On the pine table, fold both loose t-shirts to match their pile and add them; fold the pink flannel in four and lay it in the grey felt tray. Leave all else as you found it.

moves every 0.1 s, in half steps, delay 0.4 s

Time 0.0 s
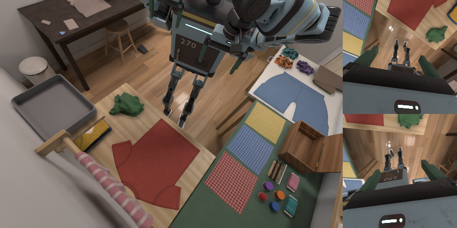C561 R505602419501600500407501538110e442568458 L554599356500600500408500538110e627561374

hold
R499510496502500499500 L498510497502500499500
R493538485508500497500e489534476 L498530494e497526482
R487568472514500495500e481562459 L497548492502500499500e501546474
R486586468515500493500e478580451 L499554496e502556473
R489574473511500494500e483572461 L501532502e506544488
R495556486508500497500e490560470 L504520509498500501500e505538494
R498528497504500499500 L506502511497500502500e504518502
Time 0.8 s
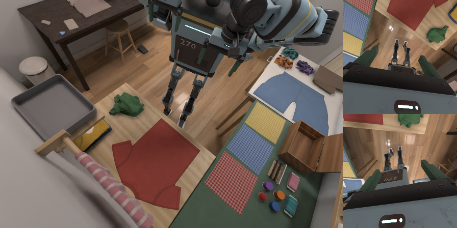C561 R504611416503600506407500538110e440575453 L554606355501600501408500538110e627566371

L502494506
hold
hold
L499504498
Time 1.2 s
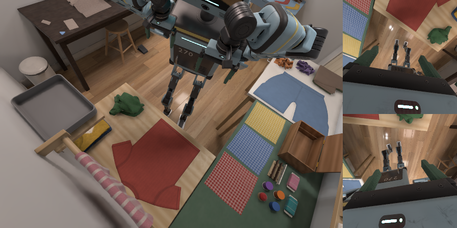C561 R502623412506599512407500538110e437588447 L555611356500600500408500538110e628574369

R499502498500500500494 L500502500500500500494
R500512497 L500514497e502512489
R498524494500498500488 L500528493497498500493e503524478
R497536490497496500500 L496544488497494500500e505526476
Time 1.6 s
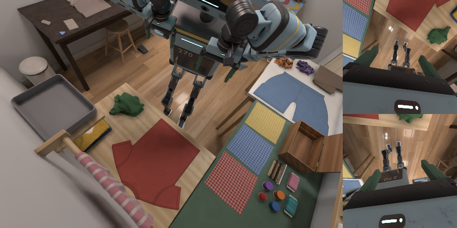C561 R502623412505599512407500538110e437587447 L554610356500600500408500538110e628574369

R496544488497494500493 L495552484496494501494
R496550488498494501500 L495560484494494502500
R496556485497494502494 L495566484494494502494
R497560482496492501500e492524489 L495574481494492502500
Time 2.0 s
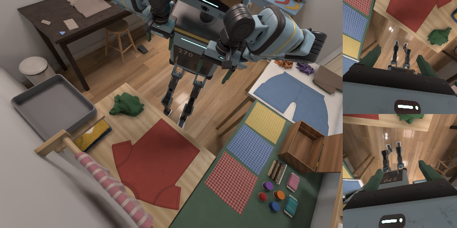C561 R502627410505599511407501536098e436589446 L554615355500600498407500537097e628577366

R494564482496492501494e491526492 L495578476492492503493e503542470
R494568482496492501500e492528489 L493582478492492503500e503544470
R494570482496492501493e492532486 L493584478492492503494e499534478
R494570482496492501500e495530484 L495584476491490502500
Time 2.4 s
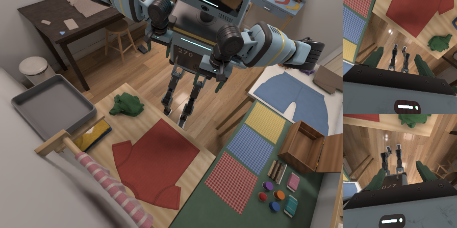C561 R501639407504599510405501531085e435595443 L553630351499600494405501532085e630582362

R494572482496492501494 L493586478491490502493
R495570481496492501500 L493584478492492503500
R495572481496492501494 L495588476492492503494
R495568481496492501500 L495582476492492503500
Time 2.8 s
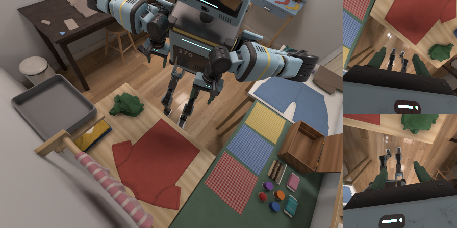C561 R500654403503600507403501526072e433601440 L552648346498599488403501526072e629590357

R495564484496492501493e498528487 L494578479493492500494
R496562485496492501500e499524488 L494574482493492500500e483524488
R495556486496492501494 L495568484494492502493e480522490
R495550486496494501500 L495558484492494503500
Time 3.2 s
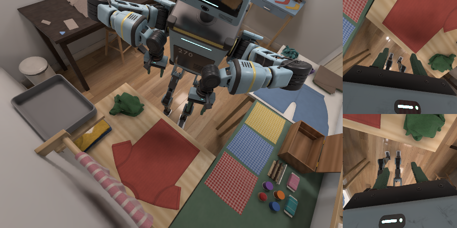C561 R499670399502600504402501520060e432609436 L551666341497598482402501519059e627597353

R496546488497496500494 L496556485494496502494
R497536490498496501500 L496544488496496501500
R498530491498496501500 L498536491496496501500
R499516496 L498520494
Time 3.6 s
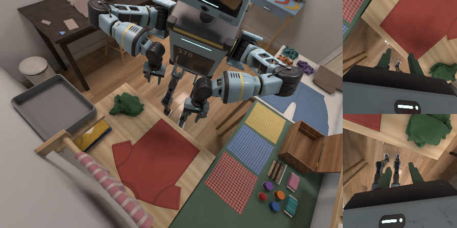C561 R498682396501600501401501514047e432615434 L550681338498597477401501514046e624603350

R500506500
hold
hold
R500504500e497512500 L500506500e502512496
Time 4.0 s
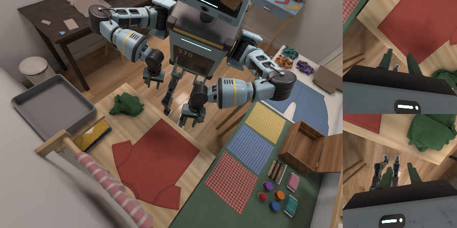C561 R498689394500600500401500512041e432619432 L549689336497597474401500512040e622607349

R500520500502500499500e490556497 L501522502503500500500e511552484
R501538502e485604494 L501540502504500499500e517596477
R500550500e487626492 L501552502e516616475
R499552498e492622493 L500552500e514612479
R500546500e497606492 L499546498e511600484
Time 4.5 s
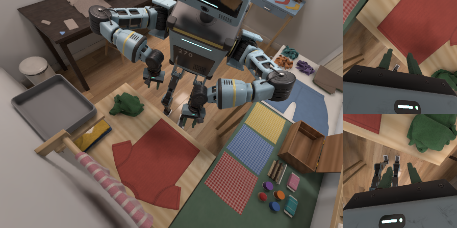C561 R498689394500600500401500511041e431624432 L549690336497597474401500512040e623611347

R500540500e500596493 L500540497e508592487
R499534498498500501500e502588493 L502530499e506586491
R499522498e504578492 L500520500498498501500e505576494
R500508500498500501500e505552494 L499506498e502552496
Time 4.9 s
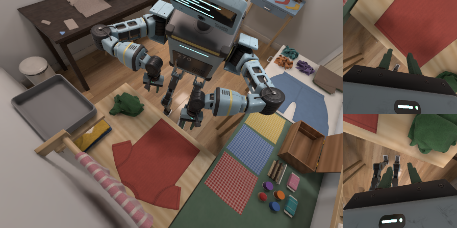C561 R498700395501600501401501512041e429649430 L549701336498597476401501512040e626635343

R500500500e505522496 Le499522498
hold
hold
hold
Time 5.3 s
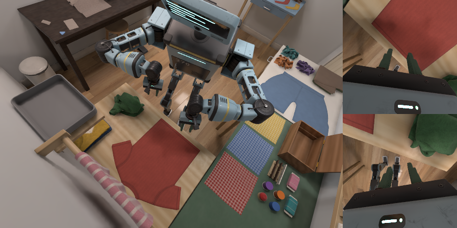C561 R498706394501600501401501512041e430665429 L549707336497597475401500511040e627651341

B501501499
L500500500 B504503495
B509508487
B515514478
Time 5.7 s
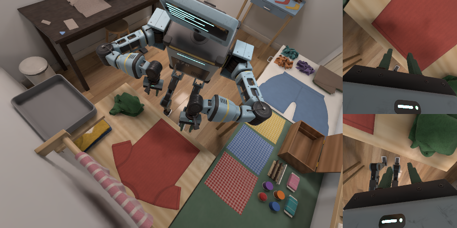C561 R498706394500600500401500512041e430666429 L549706336497597475401500511040e627651341

B521519470
B526523463
B531526457
B535529451
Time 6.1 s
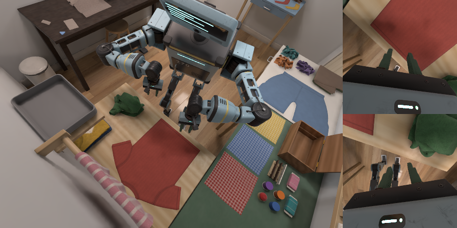C561 R497706393500600500401500514041e430666429 L547706333497597475401500514040e624651335

B538532447
B540534444
B541535443
B541535442
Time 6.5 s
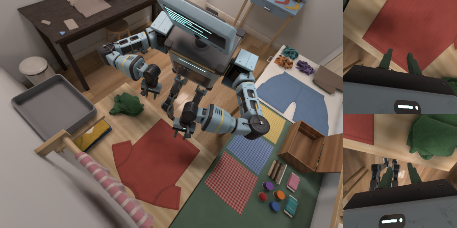C561 R494706387500600500403500526041e432666430 L536706321494597476403500525040e612651312

B541534443
B540532445
B537531448
B533528453
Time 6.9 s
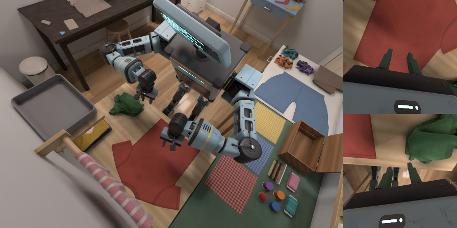C561 R488706378500600500409500542041e435666431 L519706306490597477409500541040e592651284

R501500502 B529525458
L501500502498500501500 B525521465
L500500503 B519517472
B514513481
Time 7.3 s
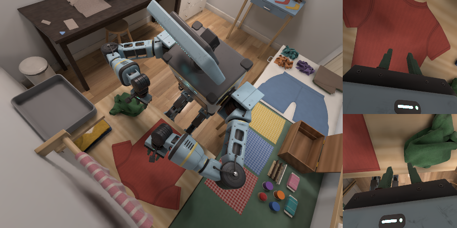C561 R481706370500600500417500556041e437666432 L500706294486597479417500555040e569651262

B508507489
hold
hold
hold
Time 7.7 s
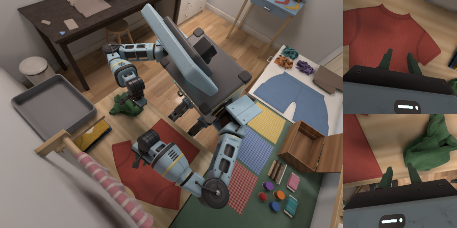C561 R476706366500600500423500564041e438666432 L487706289484597480423500563040e555651251

hold
hold
hold
hold
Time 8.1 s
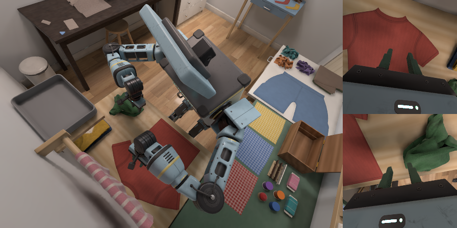C561 R475706366500600500424500565041e438666432 L486706289484597480423500564040e553651251

hold
B493503500
B480508500
B467513500
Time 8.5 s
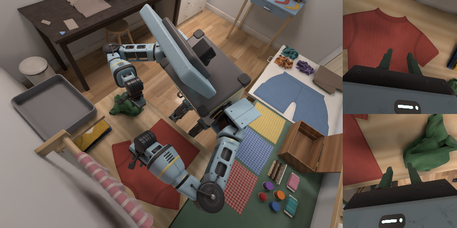C561 R475706366500600500424500565041e438666432 L486706289484597480423500564040e553651250

B461515500
B465514500
B479508500
hold
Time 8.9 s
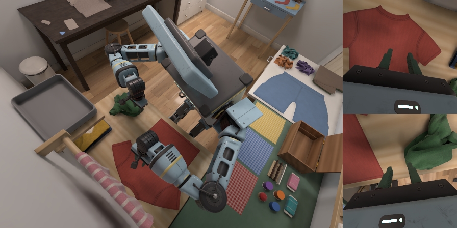C561 R483706368501600500424501565041e446666434 L493707290484597480423500564040e561651252

hold
hold
hold
hold
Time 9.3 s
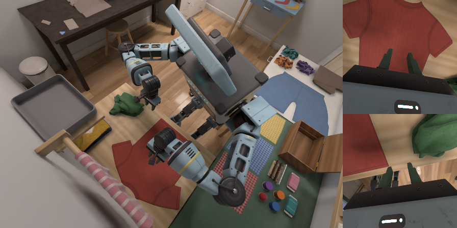C561 R495706370500600500424500565041e457666436 L505706293483597480423500564040e572651255

hold
hold
R508506497 L480506510
R517510492500500500497e499496486 L460510523502500499497
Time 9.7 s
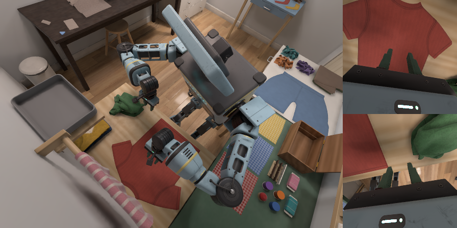C561 R493706370500600500424500565041e456666436 L504706293483597480423500564040e571651255

R522516489e499498478 L441516532
R526518485 L428518537502500499500
R532520486 L419522542503500498500
R533522485500500500497 L414522545
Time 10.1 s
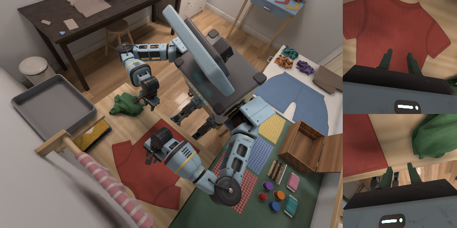C561 R495707369500600500424500565037e456666435 L499707295484597481423500564037e567652257

R535524483 L411524548502500499500
R535526483 L412526547502500499496
R533528485 L417526543503500500500
R532528486 L425528537503500500500
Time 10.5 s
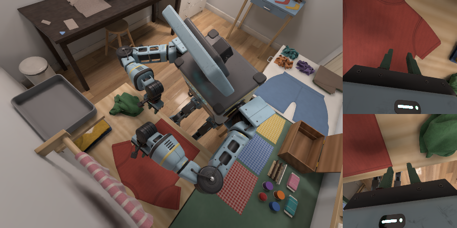C561 R501711366500600500424500565035e456668428 L482712303486597482423501564037e552655268

R529526488 L439528529
R523526490500498500497 L452528519
R521530494 L463530511
R519532495 L472534506
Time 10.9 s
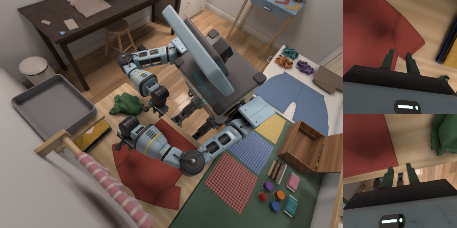C561 R509717363500600500424500565035e458673420 L464717312487598484423500564033e538658285

R518534497 L476536505
R515536496 L480536503
R513536498 L481536502
R513534498 L486534501500500500500
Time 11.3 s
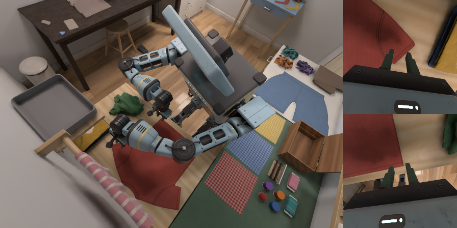C561 R514724362500600501423500564032e460677417 L456724315487598484423500564033e533662295

R512528499 L488528501
R507520500 L491520502
R504512499 L496512501
hold
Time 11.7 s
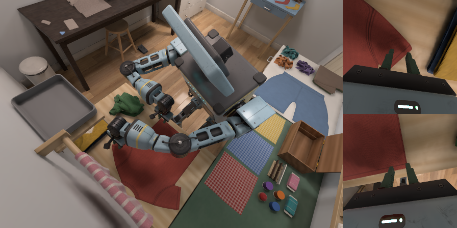C561 R517731361500600501423500564032e463682416 L452732315487598484423500564033e531666302

R500500500
hold
hold
hold
